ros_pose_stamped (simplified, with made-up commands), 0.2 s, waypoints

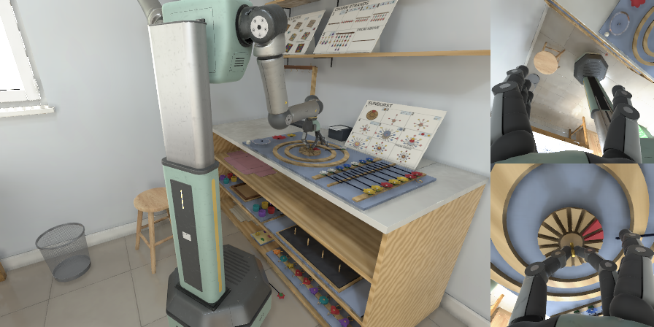R 531 -269 857, 5 -4 -100, 64 -77 6, 0, tips 0 -9 145, 23 78 145, 0 9 146, -23 89 140. L 410 331 1320, 0 0 -100, 0 -100 0, 126, tips 0 76 145, 23 -74 147, 0 -74 147, -23 -74 147. Base. Camera -782 -694 1308, 77 50 -38, 54 -84 -2
right_pose: {position: {x: 0.5314, y: -0.2686, z: 0.8566}, orientation: {x: 0.940, y: 0.340, z: 0.015, w: 0.027}}
right_gripper: {position: 0.0000}
right_thumb: {thumb_x: 0.0000, thumb_y: -0.0086, thumb_z: 0.1449}
right_index: {index_x: 0.0230, index_y: 0.0778, index_z: 0.1452}
right_middle: {middle_x: 0.0000, middle_y: 0.0086, middle_z: 0.1461}
right_ring: {ring_x: -0.0230, ring_y: 0.0887, ring_z: 0.1402}
left_pose: {position: {x: 0.4104, y: 0.3306, z: 1.3197}, orientation: {x: 1.000, y: 0.000, z: -0.001, w: 0.000}}
left_gripper: {position: 0.1261}
left_thumb: {thumb_x: 0.0000, thumb_y: 0.0757, thumb_z: 0.1449}
left_index: {index_x: 0.0230, index_y: -0.0740, index_z: 0.1466}
left_middle: {middle_x: 0.0000, middle_y: -0.0740, middle_z: 0.1466}
left_ring: {ring_x: -0.0230, ring_y: -0.0740, ring_z: 0.1466}
base: {forward: 0.0000, left: 0.0000, turn_left: 0.000}

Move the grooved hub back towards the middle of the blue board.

right_pose: {position: {x: 0.5323, y: -0.2680, z: 0.8559}, orientation: {x: 0.940, y: 0.340, z: 0.015, w: 0.028}}
right_gripper: {position: 0.0001}
right_thumb: {thumb_x: 0.0000, thumb_y: 0.0030, thumb_z: 0.1396}
right_index: {index_x: 0.0230, index_y: 0.0785, index_z: 0.1447}
right_middle: {middle_x: 0.0000, middle_y: -0.0095, middle_z: 0.1371}
right_ring: {ring_x: -0.0230, ring_y: 0.0891, ring_z: 0.1402}
left_pose: {position: {x: 0.4105, y: 0.3305, z: 1.3197}, orientation: {x: 1.000, y: 0.000, z: -0.001, w: -0.001}}
